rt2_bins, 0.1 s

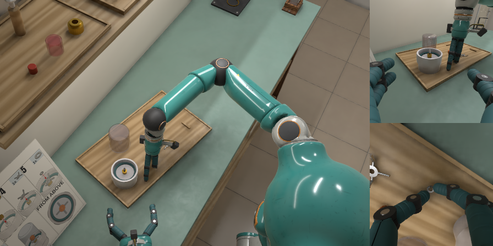R 507 -245 25, -1 3 -100, 6 100 3, 36, tips 0 -11 145, 12 11 146, -12 74 147. L 548 -8 116, 25 -96 -17, -97 -25 1, 108, tips 0 63 145, 12 -62 147, -12 -62 147. Base. Camera 460 494 1321, -3 -57 -82, -99 -7 9

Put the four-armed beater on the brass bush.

0 128 128 128 128 128 128 174 128 128 128 128 128 128 128 128 128 128 128 128 128 128 128 37 128 128 128 128 128 128 128 128 128 128 128 128
